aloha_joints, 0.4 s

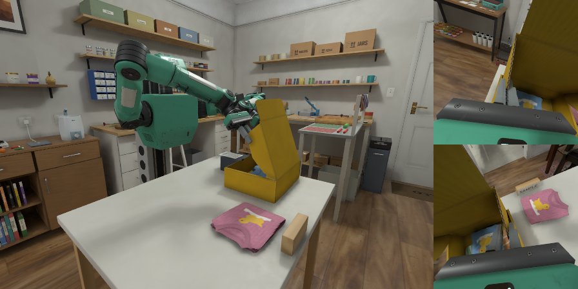R joints 125 22 -119 109 -111 68 105, 655 -74 224, 70 -8 -71, -19 -98 -8, 13. L joints 101 44 -99 123 34 -83 -85, 650 178 213, 87 10 -48, 14 -99 5, 2. Torso joints 533. Base. Camera 1035 -760 401, -61 76 -25, 78 63 0
[1.764, 0.764, -1.731, 2.140, 0.591, -1.440, -1.475, 0.02, 2.174, 0.388, -2.071, 1.899, -1.945, 1.186, 1.836, 0.12, 0.533, 0.000, 0.000, 0.000]

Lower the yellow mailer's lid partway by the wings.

[1.716, 0.775, -1.772, 2.206, 0.407, -1.472, -1.392, 0.00, 2.161, 0.385, -2.104, 1.994, -2.130, 1.219, 1.996, 0.12, 0.533, 0.000, 0.000, 0.000]
